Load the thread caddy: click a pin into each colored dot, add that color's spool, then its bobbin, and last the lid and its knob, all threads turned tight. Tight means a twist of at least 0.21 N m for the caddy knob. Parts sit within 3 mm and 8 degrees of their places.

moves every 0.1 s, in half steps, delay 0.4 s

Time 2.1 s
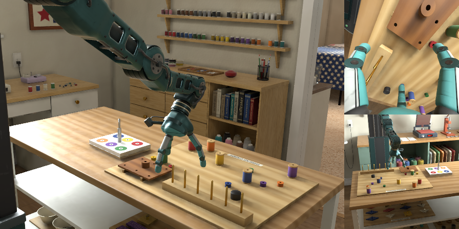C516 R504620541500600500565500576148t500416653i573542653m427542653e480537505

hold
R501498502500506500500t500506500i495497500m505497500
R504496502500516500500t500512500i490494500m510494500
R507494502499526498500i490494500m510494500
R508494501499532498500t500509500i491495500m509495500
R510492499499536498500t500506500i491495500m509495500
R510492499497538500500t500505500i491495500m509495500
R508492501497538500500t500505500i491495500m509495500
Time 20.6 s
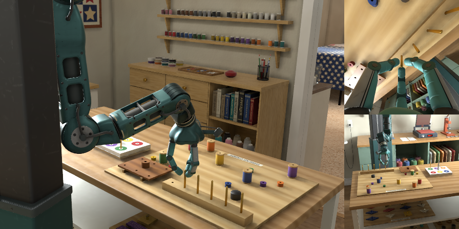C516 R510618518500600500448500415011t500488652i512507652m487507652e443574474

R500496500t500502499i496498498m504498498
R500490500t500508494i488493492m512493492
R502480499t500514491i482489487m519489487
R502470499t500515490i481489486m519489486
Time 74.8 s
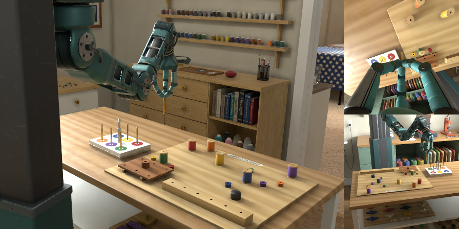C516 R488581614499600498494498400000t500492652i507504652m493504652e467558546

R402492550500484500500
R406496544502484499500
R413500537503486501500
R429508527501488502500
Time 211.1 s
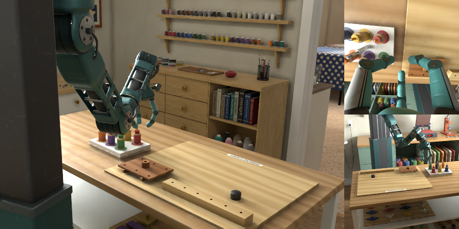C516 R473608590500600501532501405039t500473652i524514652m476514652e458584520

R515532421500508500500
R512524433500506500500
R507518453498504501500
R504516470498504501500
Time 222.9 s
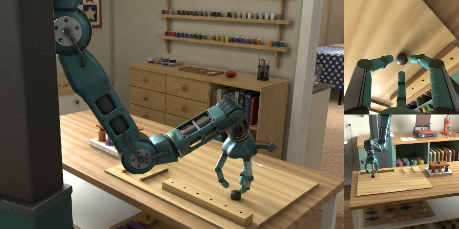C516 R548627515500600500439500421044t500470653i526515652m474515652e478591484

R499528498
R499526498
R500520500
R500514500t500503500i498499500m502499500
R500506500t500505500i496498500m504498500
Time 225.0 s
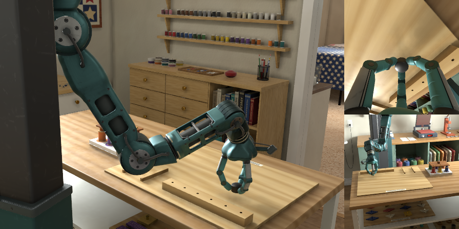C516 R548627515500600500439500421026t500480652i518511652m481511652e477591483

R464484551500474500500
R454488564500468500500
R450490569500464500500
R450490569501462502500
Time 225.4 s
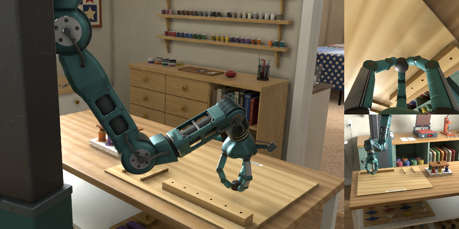C516 R546625517500600500443500418026t500480652i518511652m481511652e477591485

R450490569503460501500
R450488569502462499500t500509496i489494494m512493494
R447486568500462500500
R447484568501462502500
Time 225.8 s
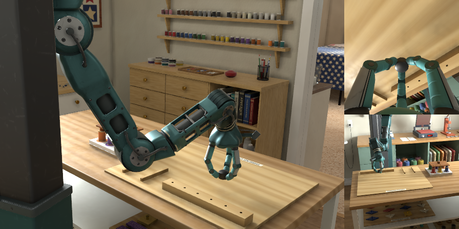C516 R537623530501600500464500407026t500480652i518511652m481511652e475591489

R447482568501462502500i489494495
R444482567500462500500
R442480566502462499500
R442480566503462501500
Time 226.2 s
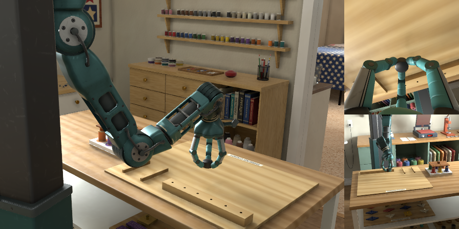C516 R526620545501600500493500400026t500480652i518510651m481511652e474590496

R443480565501462502500
R442480566500462500500
R439480564500464500500
R437478565501462502500
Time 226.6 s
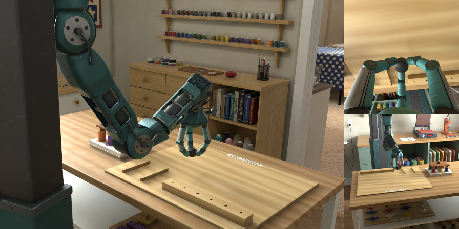C516 R514616560501600501521501402026t500480652i518511652m481511652e473588504

R436478563501462502500t500510496i488493495m513492494
R435480564502462499500i487493494m513492493
R433480565502462499500t500511496m514491493
R430480564501462502500m514491493
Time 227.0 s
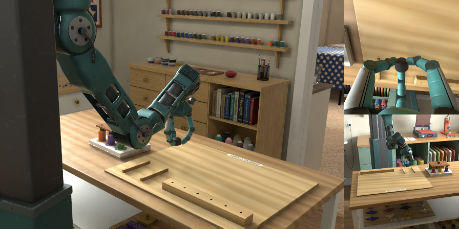C516 R501612574501600501548500412026t500480652i518511652m481511652e472583514

R430480564501464502500
R428482565502464499500t500512495i486492493m514491493
R426484564502462499500m515491492
R423486563500462500500m515490492
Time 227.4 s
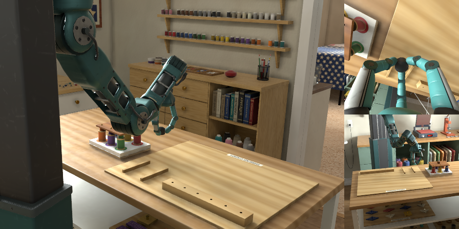C516 R486607588501600501571501429026t500480652i518510652m481511652e468577525

R423486563501462502500i485491493m516490492
R422488561503462501500
R429494556502468499500
R438502547502474499500
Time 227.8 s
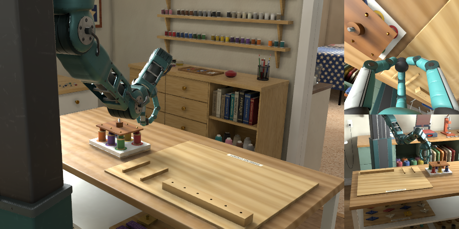C516 R471604602500600501588500452026t500480652i518510652m481511652e463567536

R454508534503480501500
R470512522501486502500
R485508511500492500500
hold
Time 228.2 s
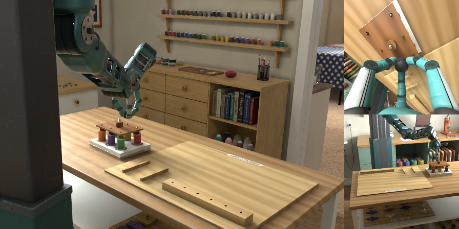C516 R455602615500600502597500476026t500480652i518510652m481511652e456553547

hold
hold
R502508499
R503514501t500513494m515490492
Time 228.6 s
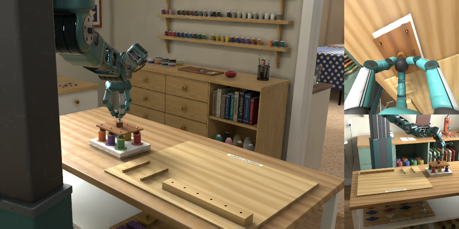C516 R449604619500600502599501485026t500480652i518510652m481511652e454547550

R503516501
R502512499
hold
R500502500
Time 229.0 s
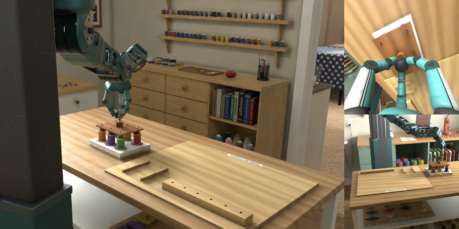C516 R449605619500600502599501485026t500480652i518510652m481511652e454547550

hold
Ri486491492m515490492
Rm515490492
R500502500t500512494m514490492
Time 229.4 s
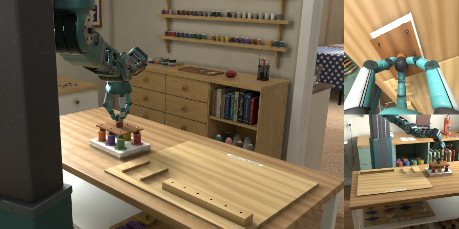C516 R449607619500600502599501485025t500480652i518510652m481511652e454547550

R500504500500506500500i487492493m514490493
R500504500500532500500i487492493m514490493
R500502500500560500500t500512495m513490493
R500502500502578499500m513490493
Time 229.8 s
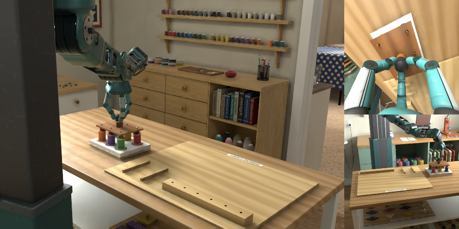C516 R449607619500600502599501485025t500480652i518510652m481511652e454547550

R500502500502586499500m513490493
R500502500501572502500m513490493
R501502502501548502500i488492494m513490494
R501502502500534500500i488492494m513490494
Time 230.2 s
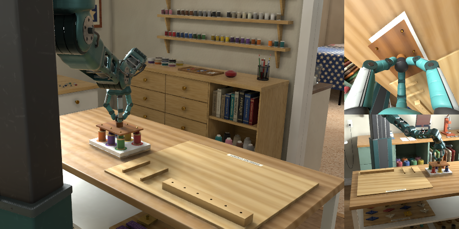C516 R449608619501600502590500456025t500479652i518510652m481511652e452559545

R500500500502530499500i488492494m513490494
R501500502502530499500i488492494m513490493
R501500502500496500500i488492493m513490493
Ri488492494m513490493
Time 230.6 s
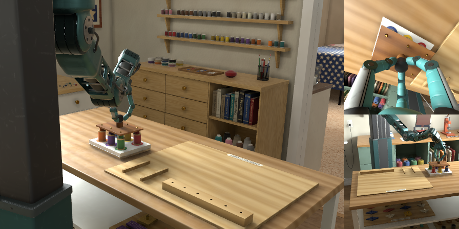C516 R449608619501600502561501421025t500479652i518510652m481511652e450566541

Ri488492493m513490493
Ri488492493m513490493
Ri488492493m513490493
Rt500510496i490493495m510492495
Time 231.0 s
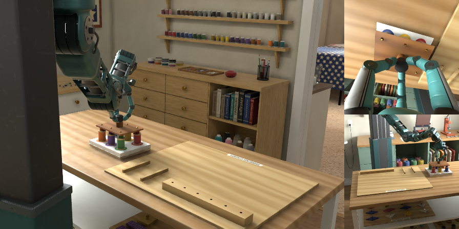C516 R449608619501600502554501416025t500479652i518510652m481511652e449567540

Rt500504498i496497498m504497498
Rt500499500i501500500m499500500
Rt500499500
R501500502500494500500t500498500i501501500m499501500
R500500500499458494500t500498500i502501500m498501500
R500500500499418487500t500496500i504502500m497502500
R498500501501394487500i503502500
R497500499503390488500m499501500
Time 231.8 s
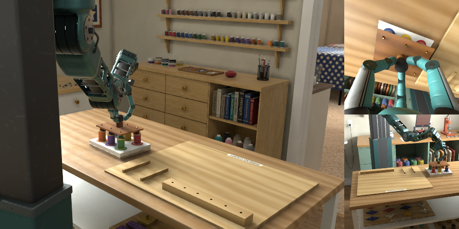C516 R449608619501600502556501417029t500478653i519511652m479512652e449566540

R498500496508390488500t500498500i501501500
R499500498510390489500i501501500
R501500497511388491500m499500500
R501498497512392492500t500503500i499499500m501499500
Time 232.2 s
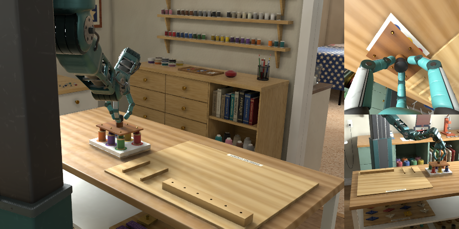C516 R449608619508600505593495464036t500474653i522513652m477513652e451557546

R499498498507432497500t500505500i497498500m504498500
R500500500502480499500t500505500
R498500501500532500500t500505500i497498500m504498500
R498500501500572500500t500500499i497498500m504498500
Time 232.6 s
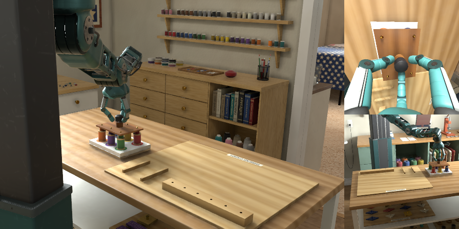C516 R449608619506598519589486543038t500472653i523513652m476514652e452548551

R498500501502596499500t500500499i497498500m504498500
R497502503502608499500t500504499i498499499m503498499
R497502503500614500500t500510497i493496497m508496496
R497500503500614500500t500514495i489493494m513492493
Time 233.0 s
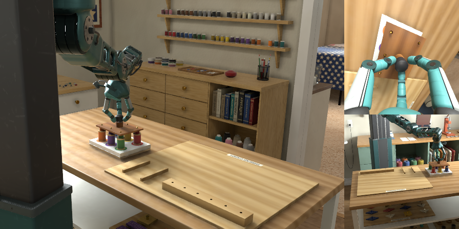C516 R449608619507598521588484545030t500477653i520512652m480512652e451552549

R498502505500614500500t500512495i490494495m512493494
R500500504502614499500
R500500504502614499500m512492494
R501500506502614499500t500512496i490494495m513492493
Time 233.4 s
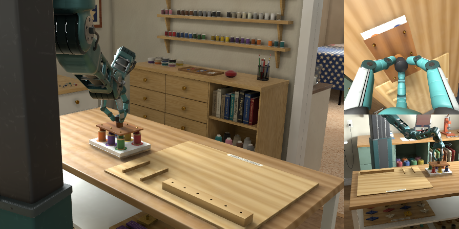C516 R449608619520597510593484468028t500477653i519511652m481511653e446563543

R501500506502590499500t500506498i495497498m507496497
R500500504502542499500t500499500i499500500m501500500
R501500502500486500500i501500500m499500500
R500500500500430500500t500498500i501501500m499501500
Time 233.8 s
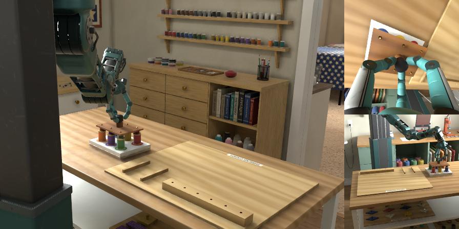C516 R449608619521597491538483409027t500478652i518511652m481511652e441562544

R499502498500414500500t500497500m499501500
R498502496500432500500i501501499
R500500496498452501500
R501500497498460501500
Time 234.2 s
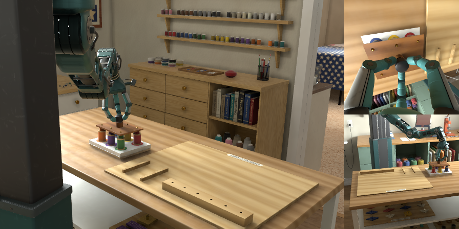C516 R449607619519597489522484404030t500477652i520512652m479512653e441562544

R501500497500462500500
R499500498501462502500i500500501
R501500497498444501500
R503500497498414501500
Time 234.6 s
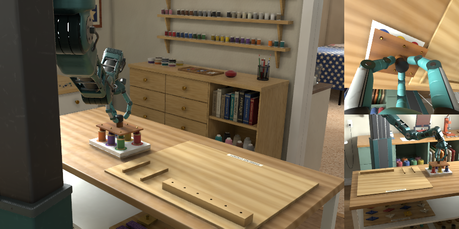C516 R449608619523597499563484424034t500474652i521512651m478513653e444564543

R503500497500394500500m500500499
R504500498500388500500i501500500
R504500498500388500500
R502500499498392501500
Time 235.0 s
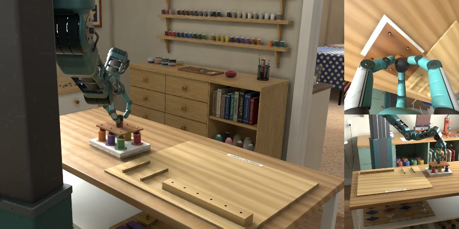C516 R449608619522597507587484454034t500474652i521512652m478513653e447563543

R502500499498410501500t500505500i496498500m504498500
R500498500501452502500
R500500500500502500500t500501500
R500500500499550498500t500499499i499499500m499500500
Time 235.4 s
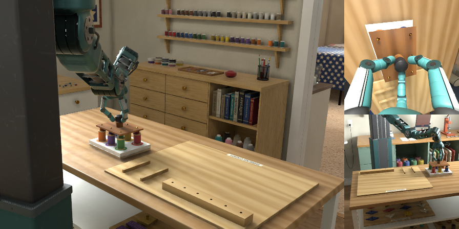C516 R449608619510597521593484533034t500474652i522513652m478513652e451552549

R498500501500582500500t500506498i495497498m505497498
R496502502500602500500t500512496i490494495m510494495
R496500502500610500500t500515495i485491492m515491493
R497500503500614500500t500511496i488493494m512493494
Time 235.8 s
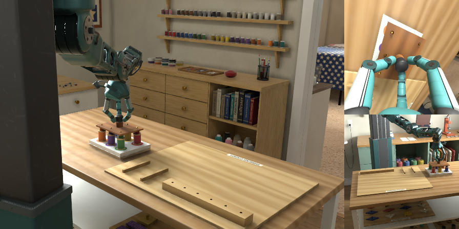C516 R449608619505597522584484552030t500475653i519511653m481511653e451550550

R497500503502616499500
R499500503502614499500
R500500504502614499500i488493494m513493494
R500500504500614500500
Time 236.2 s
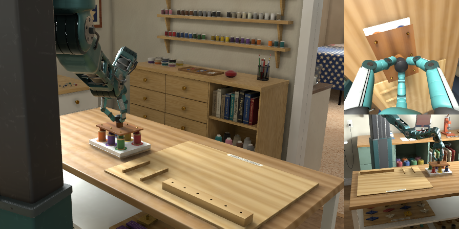C516 R449608619519597512597484480026t500478652i518510652m482510652e447562544

R500500504502608499500
R500500504502572499500t500512495i486493493m514492493
R500500504i486493493
Ri486493493m515492492
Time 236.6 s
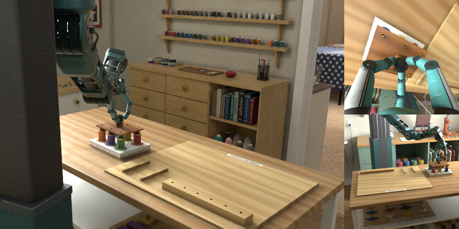C516 R449608619522597494549484414026t500478652i518510652m482511652e442563544

Ri486493493m515492492
R501502502500500500500
Ri486493493m514493493
hold
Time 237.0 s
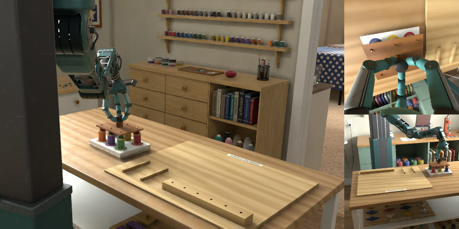C516 R449608619517597486509484402026t500478652i518510652m482511652e440560545

hold
R499500503t500511496i487494494m513493494
R499498503500490500500t500505498i494497497m506497497
R499500503498450501500t500499500i501500500m499500500
R498500501498410501500
R499500498500390500500t500498500i501501500m499501500
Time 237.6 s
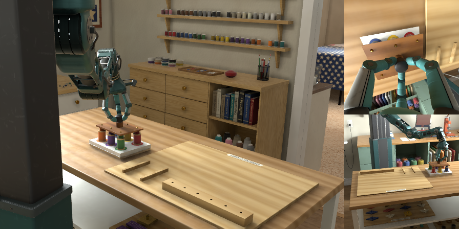C516 R449608619517598486509485402026t500478652i518510652m482511652e440561545

R500502496500382500500t500497500i501501500m499501500
R502500495498382501500
R502500495498382501500
R501500497499382503500i501501500
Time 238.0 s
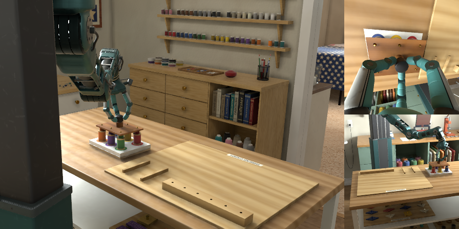C516 R449608619523597497558484420030t500477652i520511652m479512652e443564543

R501502497499384503500
R502500499498390501500
R504498498498396501500t500502500i499499500m501499500
R501498497498430501500t500505500i496498500m504498500
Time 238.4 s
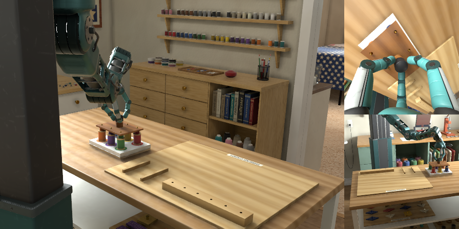C516 R449608619519597514597483482033t500475652i520512652m479512652e448561544

R499498498498474501500t500501500
R497500499500528500500i496498500m504498500
R498500501500570500500t500504499i498499499m502499499
R498500501500594500500t500509497i492496496m508495496
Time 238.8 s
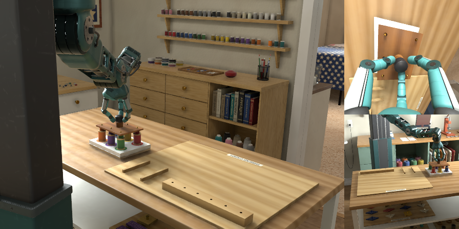C516 R449608619504597522582484555033t500474653i521512652m479512652e452547551

R496500502500606500500t500513495i487492493m513492493
R496500502502612499500t500513494i485492492m515492492
R496500502502614499500
R497500503501614502500t500512495
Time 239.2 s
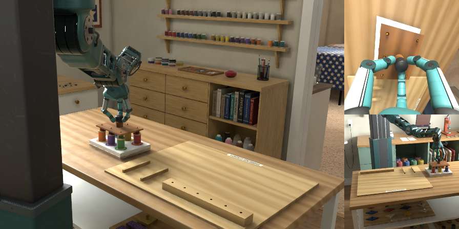C516 R449608619510597520594484530029t500476653i518511653m481511653e450556547

R497500503501614502500
R498498505502614499500
R498498505501614497500
R499498507502592499500t500507497i492496496m508495496
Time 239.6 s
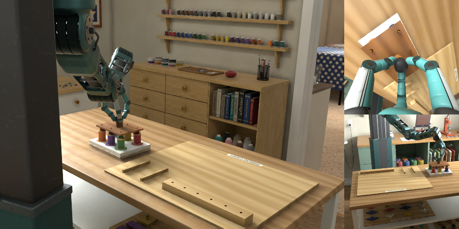C516 R449608619522597506586484451026t500478652i517510652m482510652e445563543

R498498505502548499500t500501500i499500500m501500500
R499498503502492499500t500499500i501500500m499500500
R498500501499436498500t500498500i501500500m499501500
R499500498497400499500t500497499i501500499m499501499
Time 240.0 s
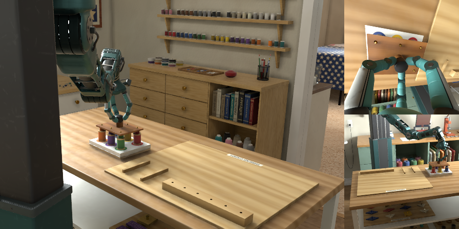C516 R449608619519597488522484404026t500478652i517510652m482510652e441561545

R501500497498386501500t500498500
R503500497500382500500
R503500497500384500500t500501500
R503502497498384501500t500501500
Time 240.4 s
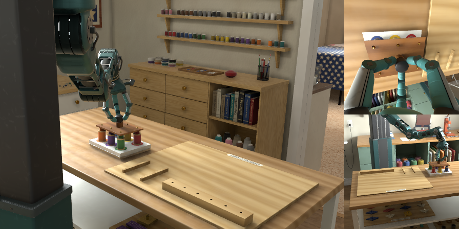C516 R449608619521597492538484409030t500476652i520512653m480512652e442563543

R503500497498384501500
R505500498498386501500
R504500498498392501500
R503500497498408501500t500499501i498499501m502499501
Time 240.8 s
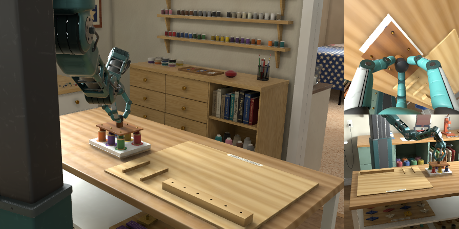C516 R449608619521597511594483469032t500475652i520512652m479512652e447562544

R500500496498448501500i497498501m503498501
R499498498498494501500m498501501
R498500501500546500500t500502499i499499499m501499499
R498502501500580500500t500507497i493496496m507496496
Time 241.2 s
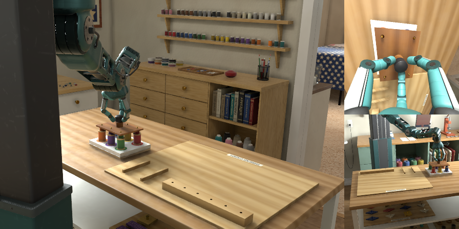C516 R449608619506597522587484547032t500475652i520512652m479512652e451549550

R496502502500600500500t500511496i489493494m512493494
R496500502500610500500t500512495i485491492m514492493
R498498501500614500500t500509497i488493494m512493495
R498498501500614500500t500506498i491495496m510495496
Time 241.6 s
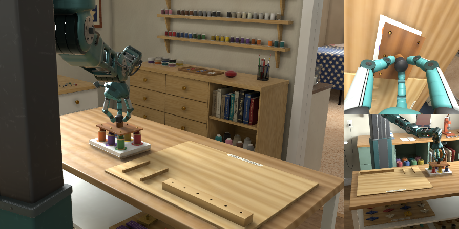C516 R449608619508597521590484540031t500475653i519511653m480512652e450554548

R497498503502614499500t500508497i490494495m511494495
R497500503502614499500t500507497m510494495
R500500504502614499500
R500498504502612499500t500508497i489494495m512493495
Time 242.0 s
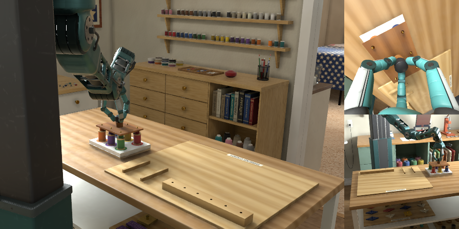C516 R449608619521598508591484463026t500477652i517510652m482511651e446563543

R498498505502576499500t500509496i487493493m514493493
R498498505502532499500t500510496i486493493m515492493
Rm515492493
Rm515492493
